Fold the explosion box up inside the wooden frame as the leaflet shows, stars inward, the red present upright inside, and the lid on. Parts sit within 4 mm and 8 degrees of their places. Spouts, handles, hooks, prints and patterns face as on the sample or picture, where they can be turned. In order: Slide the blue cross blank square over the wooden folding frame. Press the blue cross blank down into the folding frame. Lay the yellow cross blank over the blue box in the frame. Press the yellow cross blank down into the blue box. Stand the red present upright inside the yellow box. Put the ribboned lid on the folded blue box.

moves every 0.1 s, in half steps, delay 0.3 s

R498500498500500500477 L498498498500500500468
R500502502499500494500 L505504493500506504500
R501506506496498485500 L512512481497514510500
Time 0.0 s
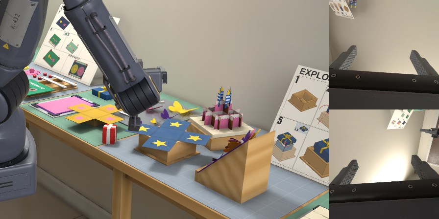C520 R486586539492507599401508491110e451516469 L399592665599507512488503599110e345518623

R505514513489494471500 L526526465496526520500
R510524517485492454500 L538540446497540530500
R514532522481488439500 L544552431499554540500
R515538526478482431500 L543560420503562545500
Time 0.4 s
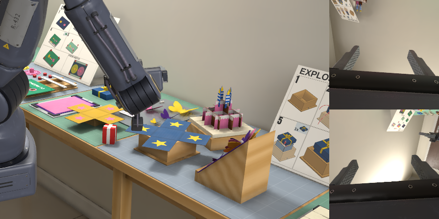C520 R487587540491510599402515490106e451516469 L401594662599512504495505600092e345518623

R515540526476478431500 L535560423511562546500
R515542526476474429500 L529560427519566546500
R515540524476472431500 L519556436527564541500
R516542522476468431500 L515554441534566536500
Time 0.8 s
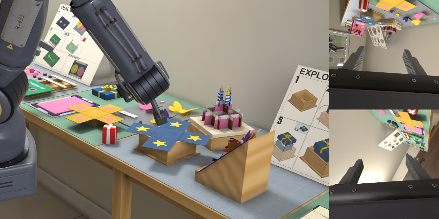C520 R490594546489529595421555474087e451516470 L411606647585541465534508594078e348518624

R514542520476466433500 L510552451539566531500
R514544520475464435500 L509550461543564527500
R514542520473460437500 L512546469546562521500
R514544518473458440500 L515540478549562514500
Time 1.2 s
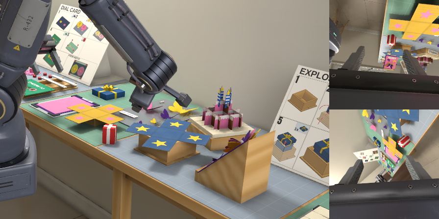C520 R494605552490554584473579445087e455516473 L416620633540574446577505564078e356518627

R514544518472456442500 L520538482549564508500
R514544516472452444500 L525536489550562504500
R512544516472450446500 L531532491552562500500
R513544514471448450500 L537526492551562494500
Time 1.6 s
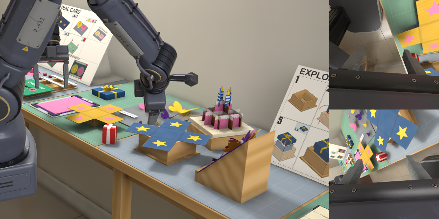C520 R497614556495571570522569432087e458517477 L419629628511592462596500528078e363518627

R513542514471446454500 L541522491548564489500e550498488
R511542513471446456500 L548520487546564487500e554500484
R509538509472450463500 L546516487542556487500
R509530507475458471500 L540510486534546486500
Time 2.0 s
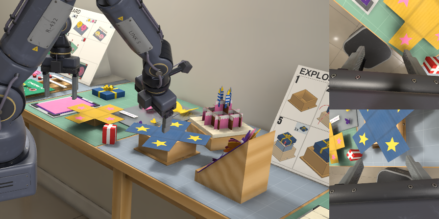C520 R501625560502586550575532442087e464519488 L428637625504600501596497474078e376517625

R506520505482470480500 L529504489523534489500
R504514502489480487500 L521504492515524492500
R502506500495490491500 L510502497509512495500
R498502500
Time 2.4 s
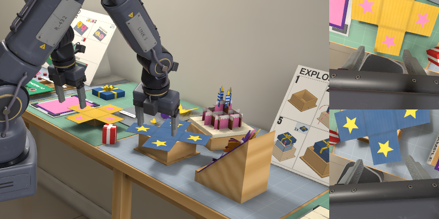C520 R503632562509593536594504467087e465520499 L437639623517596523581499441078e386517620

L498498500
L498498500500500500500
hold
hold
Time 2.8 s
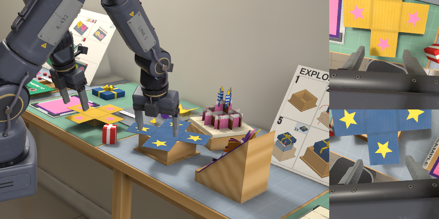C520 R503633562511593535596500471087e465520501 L439640622521595525577500437078e388517619

hold
hold
R498498498
L496498498
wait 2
R498502500
R498518504
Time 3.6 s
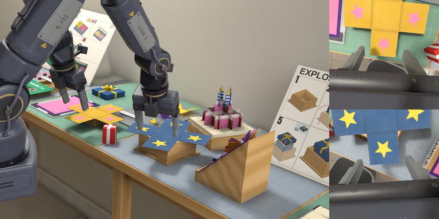C520 R503633562511593535596500471087e465520500 L438640622521595525577500437078e388517619

R499536506
R501548510
R503550512
R501542508498502500500
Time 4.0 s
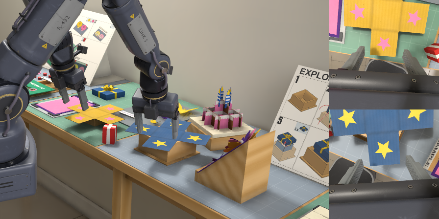C520 R503636563511593535596500471087e466520501 L438640622521595525577500437078e388517619

R498530502
R496514500500500500500
hold
hold
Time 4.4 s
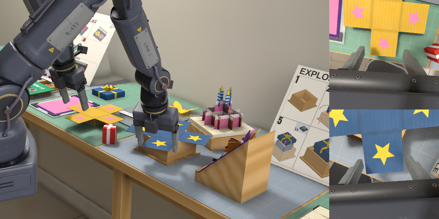C520 R503647565511594533595500470087e473527509 L438640622521595525577500437078e388517619

R500500498500500500496
R500502498
hold
hold
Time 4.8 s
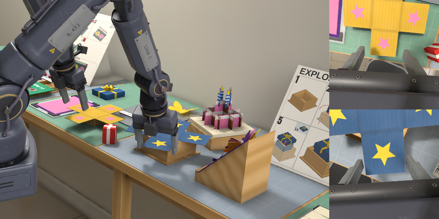C520 R503647565511593534595500470087e473527508 L438640622521595525577500437078e388517619

R498498500500500500496
hold
R498498500500500500496
hold
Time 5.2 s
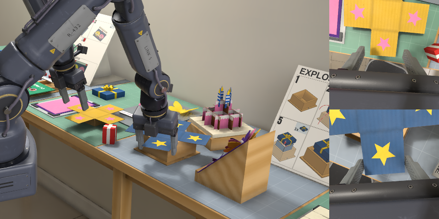C520 R503648565510594534595500470079e474527508 L438640622521595525577500437078e388517619

R498498498500500500496
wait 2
R498498500
R492492503500508500500
R485486504500516500500
R479488508500524500500
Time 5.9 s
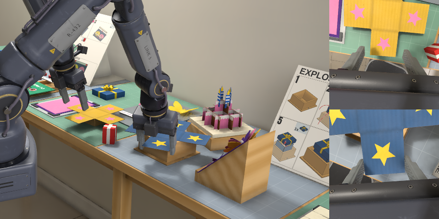C520 R503648565510594534595500470077e474527508 L438640622521595525577500437078e388517619

R475496511500530500500
R474500513500532500500
R476500513500534498500
R476500513500532498500
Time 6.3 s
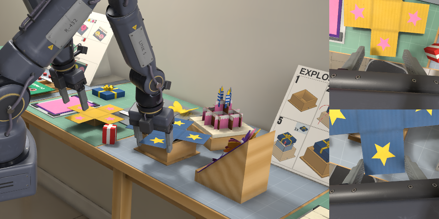C520 R500646566515594532590500457077e467524515 L438640622521595525577500437078e388517619

R478500514500530500500
R485504510500522500500
R491508507500514500500
hold
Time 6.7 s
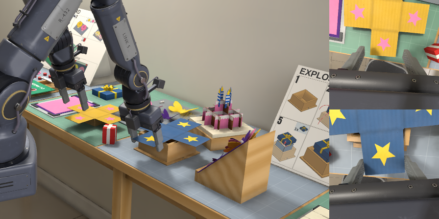C520 R495646569523593527577500436077e456522528 L438640622521595525577500437078e388517619

hold
hold
R498500498500500500511
hold
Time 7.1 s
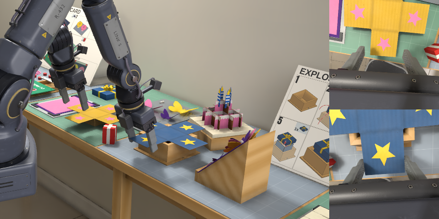C520 R494647571525594525571500429077e454522532 L438640622521595525577500437078e388517619

hold
hold
hold
hold
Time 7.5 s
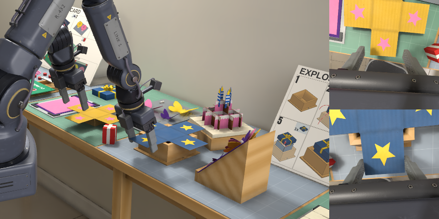C520 R494648571525594525571500429087e454522532 L438640622521595525577500437078e388517619

R498490500
R498478500
R500464500
R504452502
R506452505
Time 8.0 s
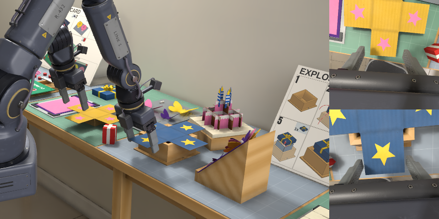C520 R494647571525594525571500429088e454522532 L438640622521595525577500437078e388517619

R506466505
R504480504
R502490502
hold
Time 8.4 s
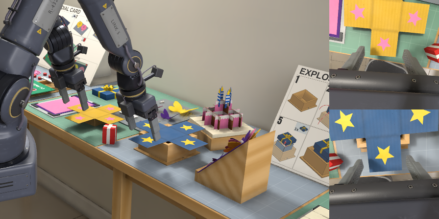C520 R494638571525594525571500429088e448517527 L438640622521595525577500437078e388517619

hold
hold
R511502509493500505460
R524502523489500511460
R531502530486500515460
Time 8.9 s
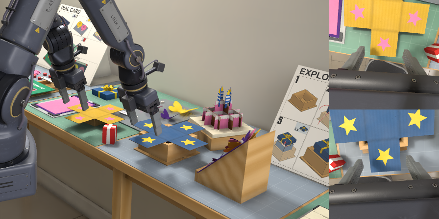C520 R495635572525594525571500429088e447516526 L438640622521595525577500437078e388517619

R533502532484500516500 L500502500
R534500534484500516500 L502518502
R534500534484500516500 L504538504
R534502534484500516460 L505550507500502500500
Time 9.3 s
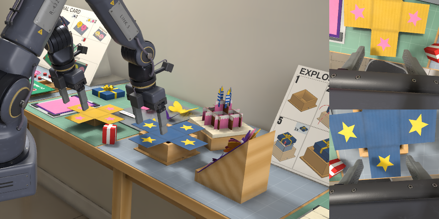C520 R501636577516597516571500429088e452522534 L438640622521595525577500437078e388517619

R531506530486500515462 L505552507
R522522521491500511500 L502544504
R511538511493500505500 L500530502
R504538504 L500514500
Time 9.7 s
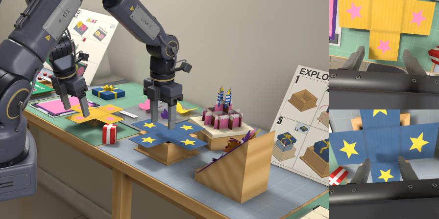C520 R508637585504600504571500429047e459533542 L440648624521595525577500436078e398523622

R500528500
R500524498
R498526498
R498536498e504522515
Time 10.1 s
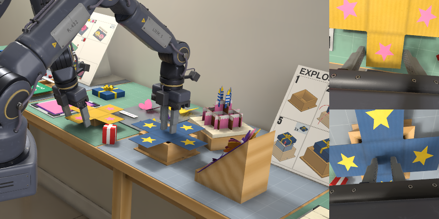C520 R511644588500600499571499429026e463539546 L440654624521595525577500436078e402526624

R498544498e506526517
R498546498500500500500e510526515
R498544496e511526513
R498534496
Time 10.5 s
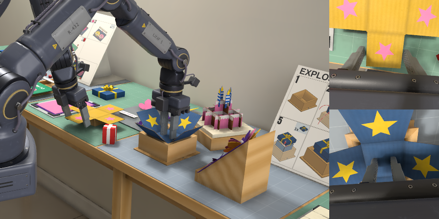C520 R511649588500600500571500429026e464543548 L440654624521595525577500436078e402526624

R498522498
R498510498
hold
hold
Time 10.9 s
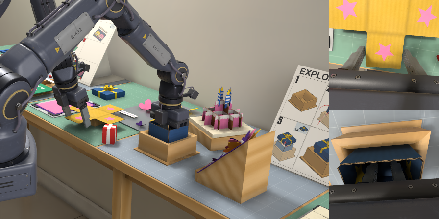C520 R511657588500600500571500429025e465546550 L440654624521595525577500436078e402526624

R498486498500500500516 L500500498500500500496
R498462498 L498502498
R498428498 L498500498
R498406498 L498498498500500500496
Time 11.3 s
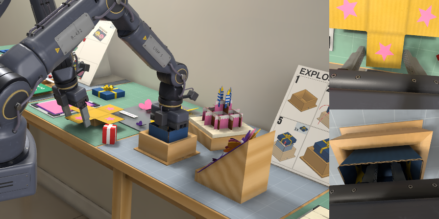C520 R511657588500600500571500429026e465547550 L440654624521595525577500436078e402526624

R501396492
R506400483500502498500 L498498498500500500496
R515424453505504494500
R523446426507506491500 L498500498500500500496
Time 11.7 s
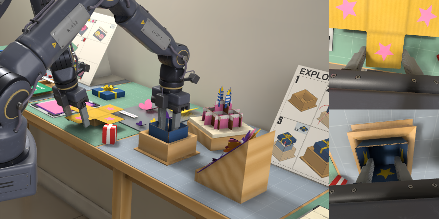C520 R511638587501600500571500429041e461536545 L440654624521595525577500436070e402526624

R529460407507508491500
R529470407507506491500
R531478405509506489500
R531484405509506489500e497472439 L498496500
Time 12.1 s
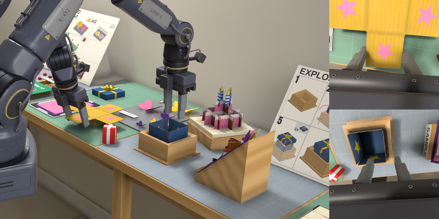C520 R515626576505600504568499427041e458527535 L440654624521595525577500436068e402526624

R531490403507506489500 L500478500
R530492401507508489500 L502456496
R530498401509508489500 L518436482
R532504401509506491500 L536424468
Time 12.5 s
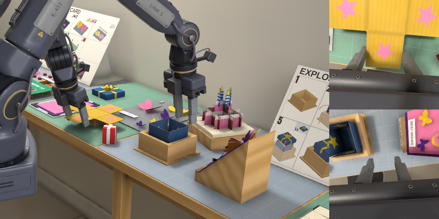C520 R523622553515598511564499423041e457518517 L440653624521595525577500436068e401525623

R529510409509506491500 L554434452500502500500
R525512420507506491500 L565450441500504500500
R519512438505504493500 L574462436500504500500
R511508461 L574470436500504500500
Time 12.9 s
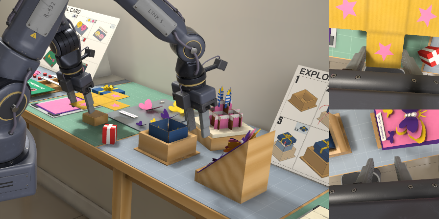C520 R530622532522596517560500420041e459516503 L447638618521595525576500435068e393518617

R504504480502502498500 L578476432500504500500
L576484432500504498500
L576490432500504498500e561526477
L578494432
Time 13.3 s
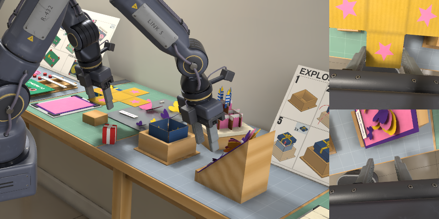C520 R533625522526595519558500419041e461516497 L464631604521595524574501433068e402519612

L578500434500504500500
L576504434
L574510434500504498500
L565512441498504498500
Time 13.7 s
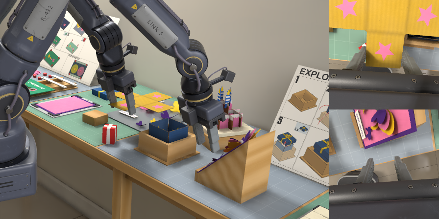C520 R533625522526595519558500419041e461516497 L479630591522595524573501432068e412524607

L551512456498504498500
L529508475
L511504489
L502500498
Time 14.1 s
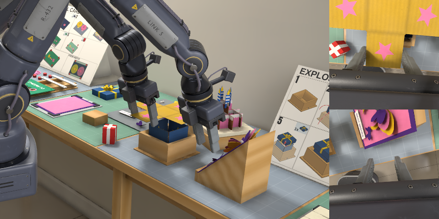C520 R533625522526595519558500419041e461516497 L495633577522595523571501430068e425532598

hold
hold
hold
hold
R496498502 L496498502
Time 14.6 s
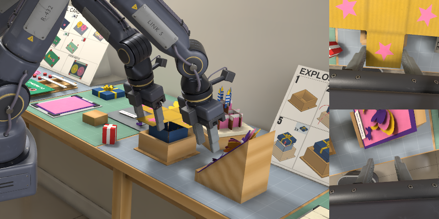C520 R533625522526595519558500419041e461516497 L498634575523595523571500429068e429535596

hold
hold
L498498502
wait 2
L498510502
L496524502502500498500e512514501
L496526500e512516499
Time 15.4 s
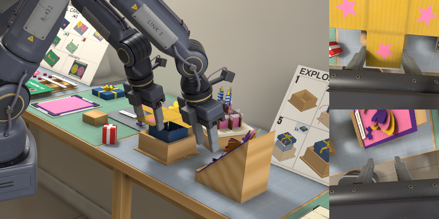C520 R533625522526595519558500419041e461516497 L498634575523595523571500429068e428535596

L498522500e510512497
L498516500
L498512500
hold
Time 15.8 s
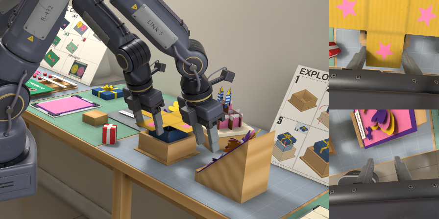C520 R533625522526595519558500419041e461516497 L498638575523594524571500429068e430537596

L498500502
hold
hold
L496498500500500500511
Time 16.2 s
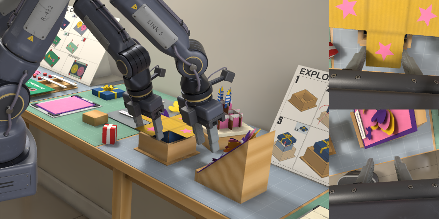C520 R533625522526595519558500419041e461516497 L498641575523594524571500429068e431538595

hold
hold
hold
L498496502
L498486502
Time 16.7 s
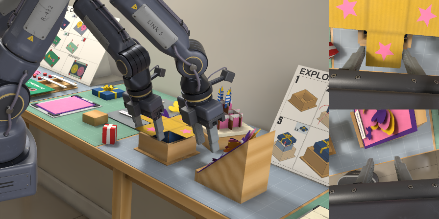C520 R533625522526595519558500419041e461516497 L498641575523594524571500429079e431538595

L498472502
L502456502
L504448504
L503456506
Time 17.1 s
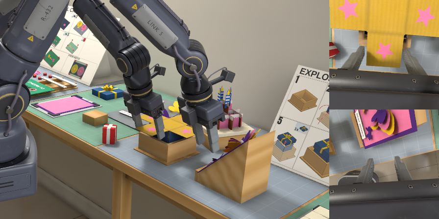C520 R533625522526595519558500419041e461516497 L498638575523594524571500429079e430537596

L503474508
L501486506
hold
hold
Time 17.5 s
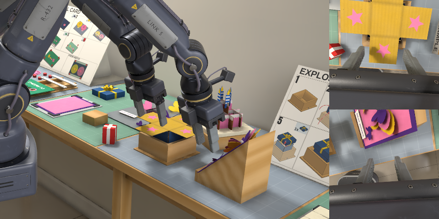C520 R533625522526595519558500419041e461516497 L499629576523594524571500429079e427534597

hold
L507500509493500505460
L518502520486500513460
L525502531484500516460
L529500531482500518460
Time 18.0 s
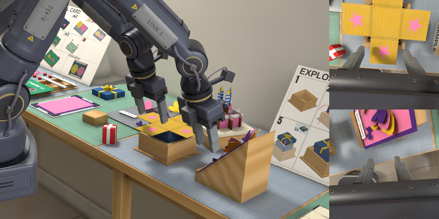C520 R533625522526595519558500419041e461516497 L499629576523594524571500429079e427533597

L531500532482500518460
L529502531482500518472
L523514527484500514500
L516528520489500511500
